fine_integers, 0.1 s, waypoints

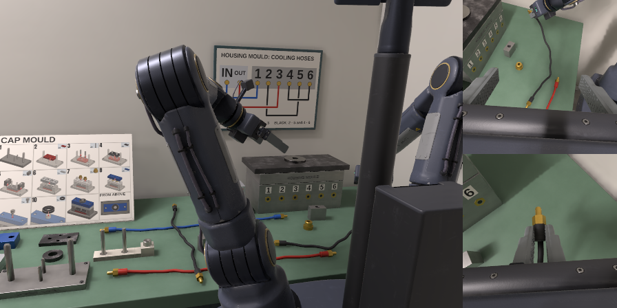R 465 -374 116, 54 -37 -75, -56 -83 0, 14. L 355 39 319, 15 -81 -56, -98 -20 3, 110. Base. Camera -525 389 526, 93 -26 -25, -26 -97 4
46548,-37399,11620,26432,-8051,9889,1411,35538,3858,31876,18238,-14696,9350,11000,0,0,0

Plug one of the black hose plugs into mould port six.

50180,-34509,10636,27817,-5080,10374,0,35504,3829,31883,18230,-14702,9358,11000,45,-21,-1
